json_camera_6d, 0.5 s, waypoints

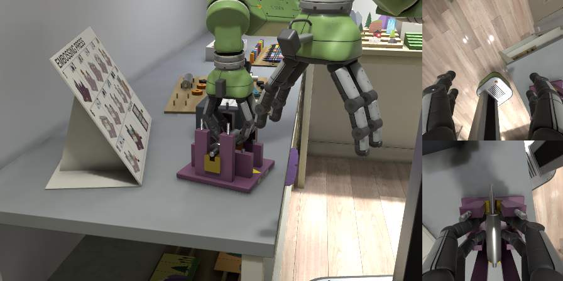R 43 -13 999, 5 89 45, 89 16 -42, 20, tips 18 -17 145, 18 18 145, -18 21 147, -18 -18 145. L 136 -17 622, 0 93 36, -75 -24 62, 126, tips 18 74 147, 18 -74 147, -18 -74 147, -18 74 147. Base. Camera 1229, 0 -93 -36
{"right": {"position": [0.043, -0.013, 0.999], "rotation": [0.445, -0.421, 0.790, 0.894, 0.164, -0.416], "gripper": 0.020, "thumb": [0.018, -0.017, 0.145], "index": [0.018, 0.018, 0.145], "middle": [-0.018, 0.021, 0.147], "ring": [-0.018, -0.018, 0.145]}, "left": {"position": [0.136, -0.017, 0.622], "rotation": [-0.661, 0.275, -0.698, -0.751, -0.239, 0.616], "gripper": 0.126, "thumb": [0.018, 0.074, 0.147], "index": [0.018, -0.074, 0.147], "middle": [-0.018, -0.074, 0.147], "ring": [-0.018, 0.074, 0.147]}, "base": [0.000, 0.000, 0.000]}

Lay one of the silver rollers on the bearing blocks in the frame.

{"right": {"position": [0.043, -0.008, 1.002], "rotation": [0.445, -0.415, 0.793, 0.895, 0.163, -0.416], "gripper": 0.004, "thumb": [0.018, 0.009, 0.132], "index": [0.018, -0.013, 0.131], "middle": [-0.018, -0.020, 0.121], "ring": [-0.018, 0.016, 0.127]}, "left": {"position": [0.136, -0.017, 0.622], "rotation": [-0.661, 0.275, -0.698, -0.751, -0.239, 0.616], "gripper": 0.126, "thumb": [0.018, 0.074, 0.147], "index": [0.018, -0.074, 0.147], "middle": [-0.018, -0.074, 0.147], "ring": [-0.018, 0.074, 0.147]}, "base": [0.000, 0.000, 0.000]}
